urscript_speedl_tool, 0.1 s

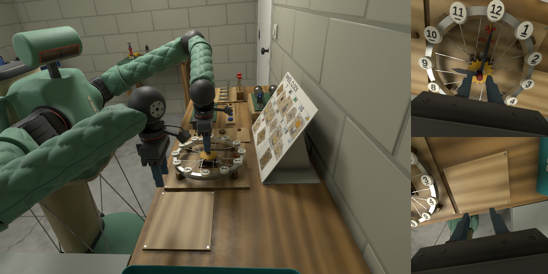R -154 415 554, 0 100 0, -8 0 -100, 45. L -33 481 806, 0 100 1, -9 1 -100, 30. Base. Camera 559, -4 48 88, 100 8 0

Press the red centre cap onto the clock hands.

speedl(in_tool([0.000, 0.000, 0.000, 0.00, 0.00, 0.00]), a=5) # right
rq_move(151) # right
speedl(in_tool([0.002, -0.004, -0.035, 0.00, 0.00, 0.00]), a=5) # left
rq_move(186) # left
set_base([0.000, 0.000, 0.00])
